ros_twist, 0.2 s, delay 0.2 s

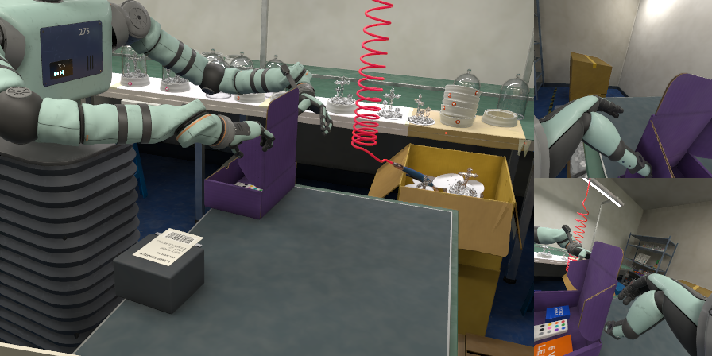R 560 27 1008, -15 61 -78, 69 63 36, 40, tips 13 13 104, 18 65 105, 4 65 105. L 573 281 994, 4 -87 -50, -100 -4 0, 81, tips 13 10 103, 18 -88 105, 3 -89 106. Base. Camera 1097 -949 1416, -42 82 -39, 88 47 4

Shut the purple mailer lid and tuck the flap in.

right_twist: {linear: {x: 0.004, y: 0.008, z: -0.004}, angular: {x: 0.00, y: 0.00, z: 0.00}}
right_gripper: {position: 0.039}
right_thumb: {thumb_x: 0.000, thumb_y: 0.000, thumb_z: 0.000}
right_index: {index_x: 0.000, index_y: 0.000, index_z: 0.000}
right_middle: {middle_x: 0.000, middle_y: 0.000, middle_z: 0.000}
left_twist: {linear: {x: 0.000, y: 0.000, z: 0.000}, angular: {x: 0.00, y: 0.00, z: 0.00}}
left_gripper: {position: 0.081}
left_thumb: {thumb_x: 0.000, thumb_y: 0.000, thumb_z: 0.000}
left_index: {index_x: 0.000, index_y: 0.000, index_z: 0.000}
left_middle: {middle_x: 0.000, middle_y: 0.000, middle_z: 0.000}
cmd_vel: {linear: {x: 0.000, y: 0.000}, angular: {z: 0.00}}
